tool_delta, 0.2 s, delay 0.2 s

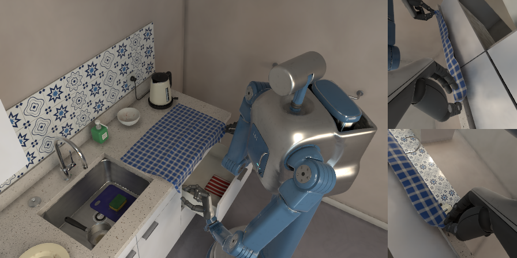R 300 1519 1624, -77 35 54, -50 -85 -17, 0, tips 21 59 176, 34 69 177, 8 70 178, -15 61 80, -31 59 72. L 25 1577 1130, -92 -34 21, -33 35 -88, 35, tips 21 -38 176, 34 -94 178, 9 -94 178, -14 -57 94, -30 -55 84. Camera 2432, 3 68 73, 100 -5 0

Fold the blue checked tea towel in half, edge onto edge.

R500500500500500500500t508551471i492477488m497473483r500500500l501500500 L501500529500500501499t500500500i500500500m500500500r500500500l501501500
